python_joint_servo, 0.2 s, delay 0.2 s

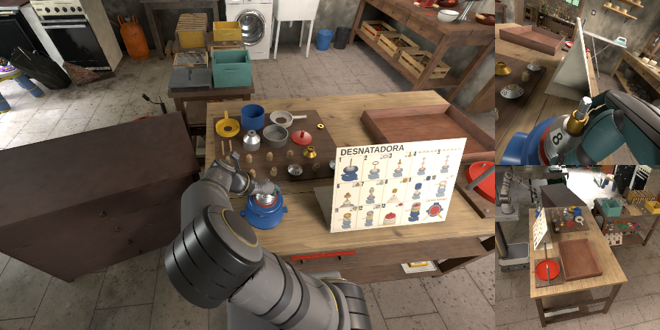R joints -81 41 -60 116 -10 54 149, 427 51 140, 40 -15 -90, -32 -95 2, 47, tips 13 -1 104, 12 80 105, 5 37 62. Torso joints 572. Base. Head -6 49. Camera 17 152 741, 66 -7 -75, -10 -99 0
arm.servo_j([-1.419, 0.718, -1.042, 2.020, -0.183, 0.943, 2.599])
arm.gripper.move(0.047)
arm.move_thumb(0.013, -0.001, 0.104)
arm.move_index(0.012, 0.080, 0.105)
arm.move_middle(0.005, 0.037, 0.062)
torso.move(0.572)
base.move(0.000, 0.000, 0.000)
head.move(-0.101, 0.852)

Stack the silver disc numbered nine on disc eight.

arm.servo_j([-1.488, 0.623, -1.132, 2.006, -0.241, 1.036, 2.570])
arm.move_thumb(0.013, 0.000, 0.104)
arm.move_index(0.012, 0.079, 0.105)
arm.move_middle(0.005, 0.037, 0.063)
